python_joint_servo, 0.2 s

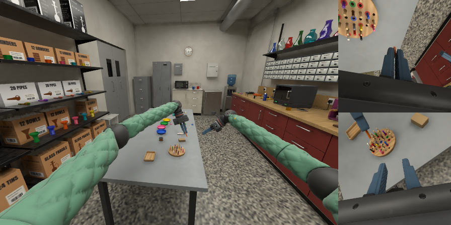R joints 78 24 -65 59 -71 72 -39, 1039 -58 168, 7 74 -67, 93 -29 -22, 30. L joints 89 17 -79 46 109 -97 34, 1019 82 168, -24 -40 -89, 9 -92 38, 4. Torso joints 571. Camera 159 19 576, 94 20 -29, 21 -98 0
right.servo_j([1.367, 0.420, -1.132, 1.034, -1.246, 1.263, -0.687])
right.gripper.move(0.030)
left.servo_j([1.547, 0.297, -1.382, 0.797, 1.903, -1.685, 0.586])
left.gripper.move(0.004)
torso.move(0.571)

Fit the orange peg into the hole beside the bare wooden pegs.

right.servo_j([1.364, 0.408, -1.125, 0.945, -1.236, 1.287, -0.765])
left.servo_j([1.573, 0.323, -1.490, 0.885, 1.719, -1.619, 0.614])
left.gripper.move(0.000)
